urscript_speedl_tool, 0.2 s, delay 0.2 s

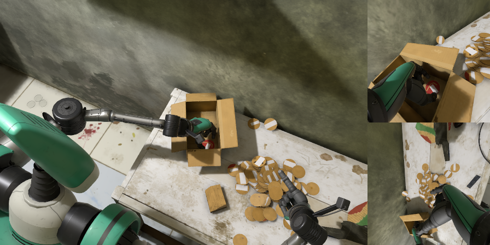R 278 1037 367, -29 29 91, 44 89 -15, 72, tips 15 -12 123, 15 106 124, 6 44 74, -10 40 66, -21 39 60. L 63 1237 601, 24 95 -21, -64 -1 -77, 28, tips 15 -17 124, 15 -76 125, 6 -44 74, -10 -40 66, -21 -39 59. Camera 1868, -2 88 48, 100 2 0

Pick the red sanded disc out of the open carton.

speedl(in_tool([0.000, 0.000, 0.000, 0.00, 0.00, 0.00]), a=5) # right
rq_move(65) # right
set_thumb([0.000, 0.000, 0.000]) # right
set_index([0.000, 0.000, 0.000]) # right
set_middle([0.000, 0.000, 0.000]) # right
set_ring([0.000, 0.000, 0.000]) # right
set_little([0.000, 0.000, 0.000]) # right
speedl(in_tool([-0.001, 0.001, 0.014, 0.03, -0.05, 0.01]), a=5) # left
rq_move(182) # left
set_thumb([0.000, 0.000, 0.000]) # left
set_index([0.000, 0.000, 0.000]) # left
set_middle([0.000, 0.000, 0.000]) # left
set_ring([0.000, 0.000, 0.000]) # left
set_little([0.000, 0.000, 0.000]) # left
